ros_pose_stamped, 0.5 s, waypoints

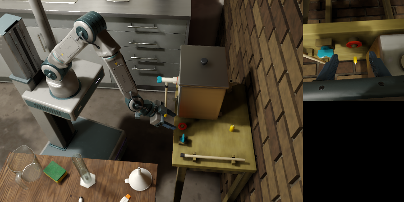R 656 -17 924, 73 24 -64, -32 95 0, 61. Base. Camera 833 -718 2021, -23 56 -80, 93 35 -2
pose: {position: {x: 0.6563, y: -0.0170, z: 0.9240}, orientation: {x: -0.147, y: 0.893, z: 0.068, w: 0.420}}
gripper: {position: 0.0610}
base: {forward: 0.0000, left: 0.0000, turn_left: 0.000}

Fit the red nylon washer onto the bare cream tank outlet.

pose: {position: {x: 0.6965, y: 0.0000, z: 0.8831}, orientation: {x: -0.147, y: 0.893, z: 0.067, w: 0.420}}
